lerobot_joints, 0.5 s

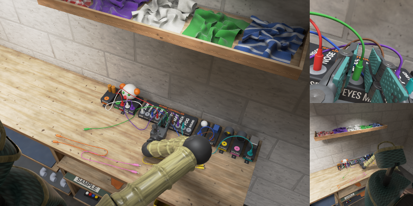R joints 94 34 38 98 -20 79 142, 903 -263 917, 99 -12 0, -12 -99 0, 22. Torso joints 741. Camera -117 -545 2249, 63 22 -75, 33 -95 0
{"j1.pos": 93.6, "j2.pos": 34.4, "j3.pos": 37.6, "j4.pos": 98.4, "j5.pos": -19.8, "j6.pos": 78.7, "j7.pos": 141.7, "grip.pos": 20, "t1.pos": 740.9}

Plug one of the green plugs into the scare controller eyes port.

{"j1.pos": 96.2, "j2.pos": 37.2, "j3.pos": 37.1, "j4.pos": 105.6, "j5.pos": -19.4, "j6.pos": 78.5, "j7.pos": 141.4, "grip.pos": 20, "t1.pos": 738.5}
